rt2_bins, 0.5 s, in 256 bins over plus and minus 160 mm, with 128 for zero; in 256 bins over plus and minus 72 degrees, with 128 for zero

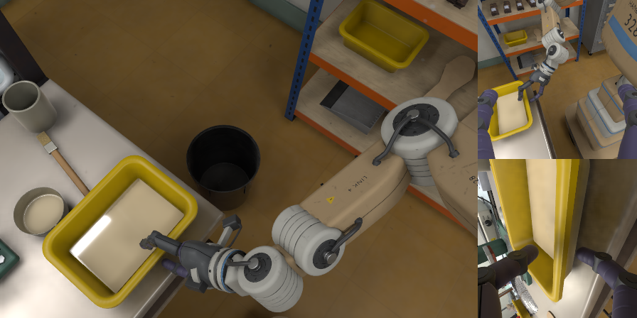R 462 -113 806, 74 26 -63, -65 0 -76, 41, tips 0 -29 146, 0 28 146. L 383 103 1162, -27 -80 -54, -94 33 -1, 126, tips 0 75 146, 0 -74 147. Camera 278 -80 1516, 24 -33 -91, -78 -62 1

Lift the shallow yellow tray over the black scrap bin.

0 130 129 125 128 128 128 211 128 130 127 128 125 127 128 128 128 128 128 128 0 128 128 128 128 128 128
